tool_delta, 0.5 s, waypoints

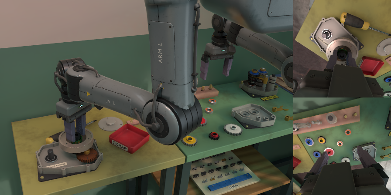R 293 526 1129, 0 100 0, 91 0 41, 94. L -183 593 795, 0 100 0, 55 0 84, 32. Base. Camera 682, 3 50 87, 100 -5 0

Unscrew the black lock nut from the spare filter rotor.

R500500500 L500501500500500623500 B500500500
